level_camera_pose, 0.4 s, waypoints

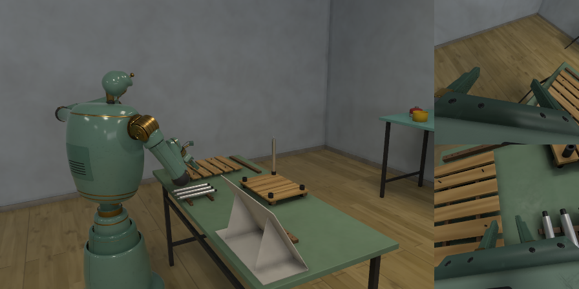R -161 719 2056, 56 76 34, 50 1 -86, 38. L -614 464 2414, 32 61 72, 91 1 -41, 110. Base. Camera 828, -1 28 96, 100 4 0
R460680764556576534550501414038 L347616854532561572591501459110 B500500500

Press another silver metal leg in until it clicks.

L346616853532561572591501459110 B456494452
